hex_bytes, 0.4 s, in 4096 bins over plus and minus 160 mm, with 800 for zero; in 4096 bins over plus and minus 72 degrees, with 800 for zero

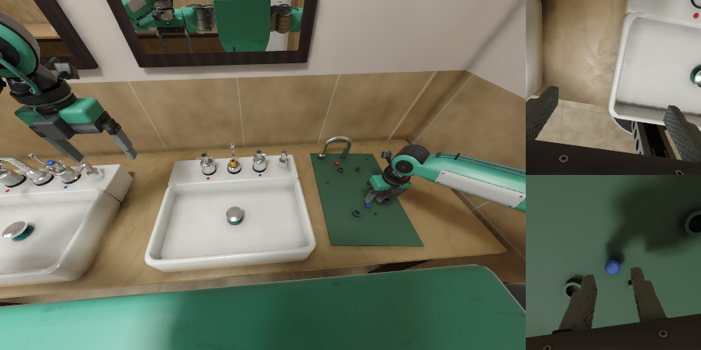R 416 564 347, 0 100 0, 100 0 8, 36. L -361 278 289, -1 100 0, 100 1 8, 110. Base. Camera 629, 0 77 64, 100 0 0

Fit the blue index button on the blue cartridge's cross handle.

8097F3827800800800ABE800800800800800800000800800800
